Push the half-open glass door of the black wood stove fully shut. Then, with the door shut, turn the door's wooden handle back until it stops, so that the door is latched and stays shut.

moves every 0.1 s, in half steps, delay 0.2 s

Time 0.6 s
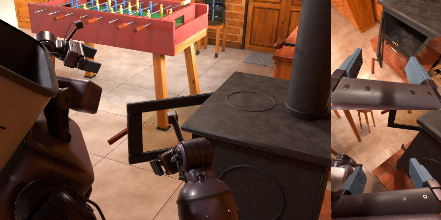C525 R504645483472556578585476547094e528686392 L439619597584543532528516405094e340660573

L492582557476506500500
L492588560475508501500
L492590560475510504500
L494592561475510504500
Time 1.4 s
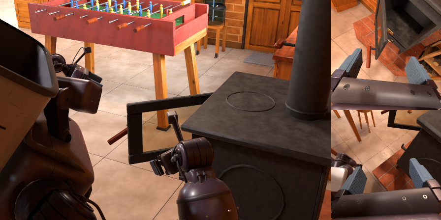C525 R504645483473556578585476547094e528686392 L437654620585553504515483403094e343674568

L499596550474516511500e533508529
L500598545474518511500
L504598541474520511500
L506594535474522514500
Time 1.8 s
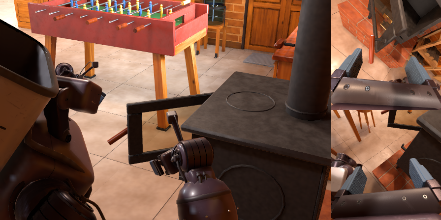C525 R504645483472556578585476547094e528686392 L437677632579558480504463407094e350676573

L510590528474524514500
L512584516475524516500
L515576508477524514500
L516562501480522514500e554502532
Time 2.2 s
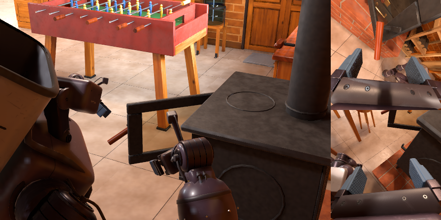C525 R504645483473556578585476547094e528686392 L439694636569559459494448415094e360674583

L515548495484518512500
L511532494489514509500
L507520495493508505500
L505510497497504503500
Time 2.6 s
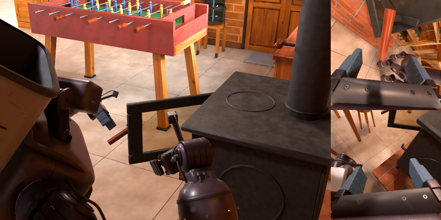C525 R504645483473556578585476547094e528686393 L441705636557558442487436424094e370675588

hold
hold
L500500500500500500500
L500500500500500500477
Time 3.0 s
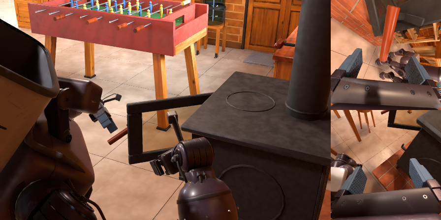C525 R504645483473556578585476547094e528686392 L442706635555558441487436425094e371675589

L504504496
L509510490500500500464
L520524478
L531536468500500500460
L533540463500500500472
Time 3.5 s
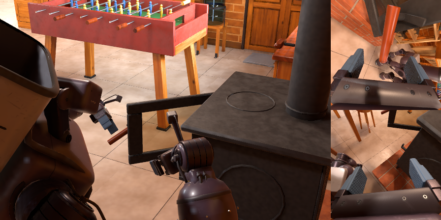C525 R504645483472556578585476547094e528686392 L445709632555558440487436425067e372676588

L531536466499500499474
L524528473
L516520482
L508510491
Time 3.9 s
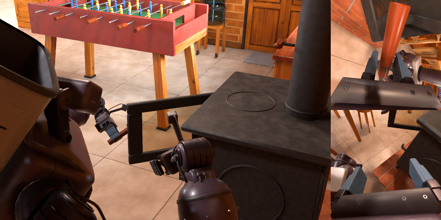C525 R504645483472556578585476547094e528686393 L450716626556558440486435425033e373682585

hold
hold
L500500500500500500466
hold
hold
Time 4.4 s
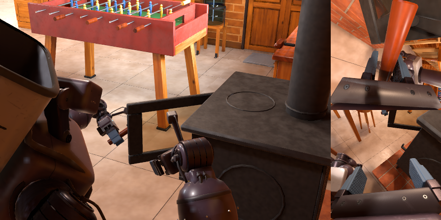C525 R504645483472556578585476547094e528686392 L451717625555558440486435425033e373682585

hold
hold
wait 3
L504500487500496500500
L510500471500492500500e482516478
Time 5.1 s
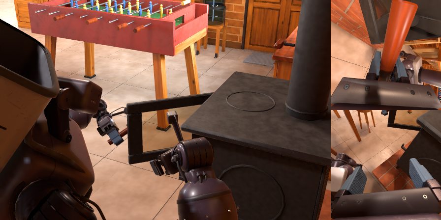C525 R504645483472556578585476547094e528686392 L451717625555558440486435425023e373682585

L517500445500486500500e469524462
L525500426500482500500e460528451
L534500410499478501500e460530446
L540500407497478500500e464530444
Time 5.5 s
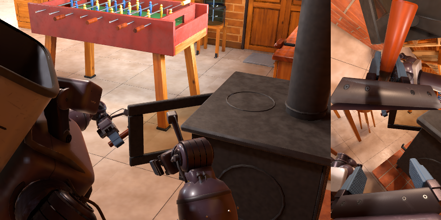C525 R504645483472556578585476547094e528685392 L454717617560558445492436424023e367686578

L546500407499478499500e471530448
L548500407499478499500e480530450
L554500409497478500500
L557500412497478500500
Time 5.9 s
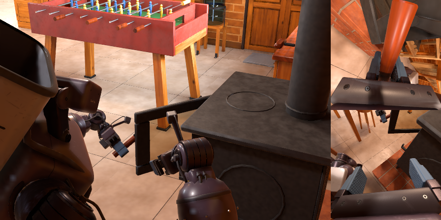C525 R503645483472556578585476547094e528686392 L462717598568559456505436423023e360693567

L559500416499478499500
L563500417497478497500e519538463
L568500421497478497500e533548463
L571500424497476500500e546552461
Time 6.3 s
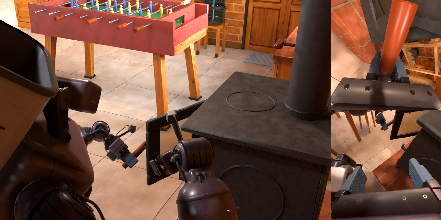C525 R504645483472556578585476547094e528686392 L474717580574559468519436425023e361699559

L574500426497476500500e557556454
L577500429497478500500e569560446
L576500436497478497500e576560442
L570500445499480499500e574552440
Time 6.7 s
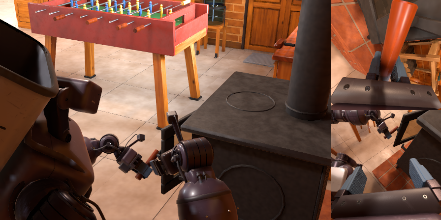C525 R503645483472556578585476547094e527685392 L491717562579559483533436430023e373710550

L561500455499484499500
L549500466499488499500
L533500478499492499500
L520500486499494499500
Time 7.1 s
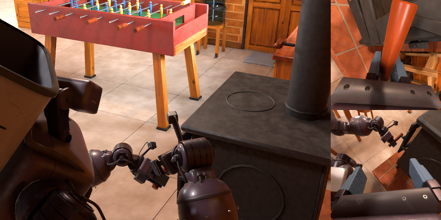C525 R504645483473556578585476547094e528685392 L504717552581559494541436435023e387719538

L514500491
L511500494499498499500
L508500494
L508500494499498499500
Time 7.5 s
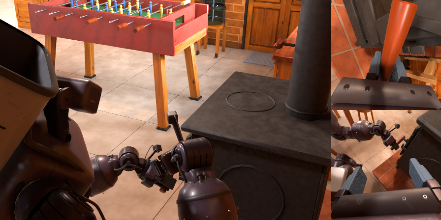C525 R504645483473556578585476547094e528686392 L507717550581559496543436436023e391721535

L508500494
L508500494499498499500
L505500497
hold
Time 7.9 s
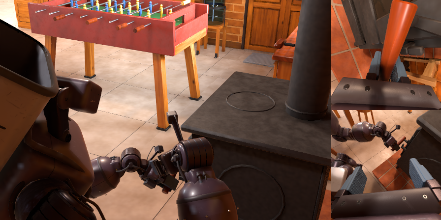C525 R504645483472556578585476547094e528686392 L509717549581559498544436437023e393722534

hold
L506504500504500496500
L509508505514500491500
L511512512523500486500
L512514516532500483500
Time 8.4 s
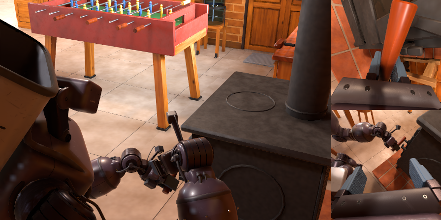C525 R503645483472556578585476547094e528686392 L509718549582557499543437435023e392722533

L514514518536498481500
L514514520536498481500e490502478
L515512522536498481500e500508455
L516510525536498481500e508510443
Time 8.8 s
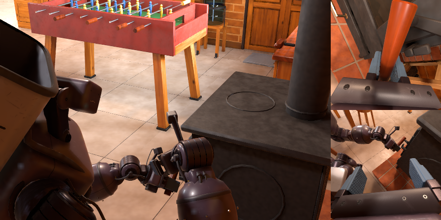C525 R503645483473556578585476547094e528686392 L511721553588547511537449422023e388721531

L516508525536498481500e511508451
L516506525536498481500e510504468
L517504526534498480500e511504478
L517502526534498480500e513504485
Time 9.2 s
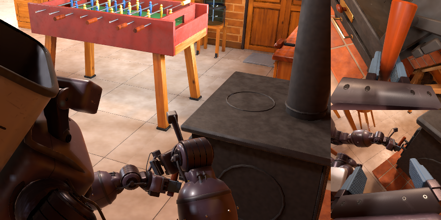C525 R503645483473556578585476547094e528685392 L513723557593531520531466411023e389723523

L517500526534498480500e514504496
L517498526533498481500e513502509
L516496525530498484500e511500518
L514496520526498486500e510500522
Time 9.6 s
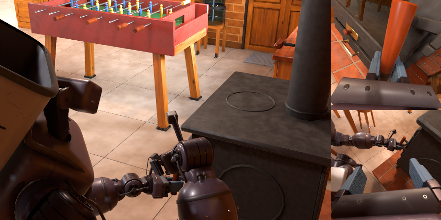C525 R504645483472556578585476547094e528686392 L516724562596512526527487405023e390723523

L512496516518498489500
L511496512512498492500
L508498509507498495500
hold
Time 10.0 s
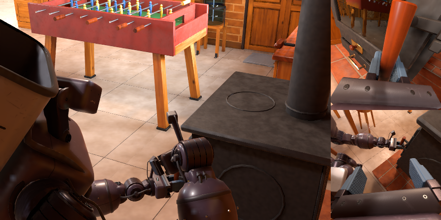C525 R503645483472556578585476547094e528686392 L517723566596499527527500404023e390723527

hold
L506498508505500497523
L505498507
L503498505504498498500
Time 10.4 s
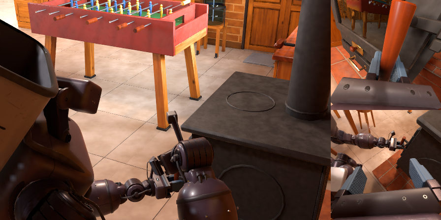C525 R503645483472556578585476547094e528686392 L517723566596498527527501404023e390722528

L502498504
L500500500
L496500496503500500540
L484500494503500500540
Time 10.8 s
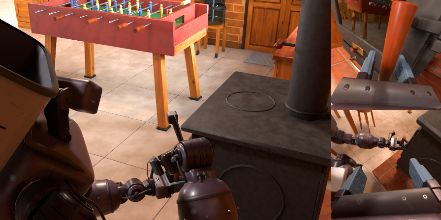C525 R504645483472556578585476547094e528686392 L517723566596497527527502404046e390722527

L471500490501500499533
L445500483
L424500477
L414502477
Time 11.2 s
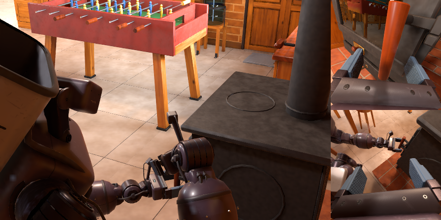C525 R504645483472556578585476547094e528686392 L511723564596496527527502404093e384721526

L421500478500500500500
L441500482e439474496
L462500488e460480502
L484500497
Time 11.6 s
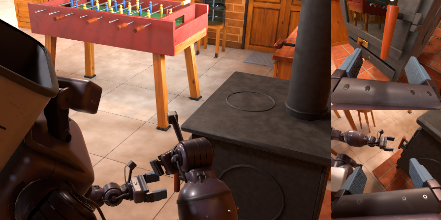C525 R504645483472556578585476547094e528686392 L495723559596497527527502404093e368715523

L496500499
hold
hold
hold
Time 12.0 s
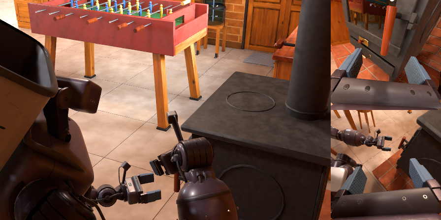C525 R504645483472556578585476547094e527686392 L493723559596497527527503404093e366714524

hold
hold
hold
hold
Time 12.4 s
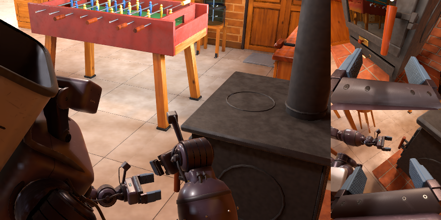C525 R504645483472556578585476547094e527686392 L493723559596497527527503404093e366714524

hold
hold
hold
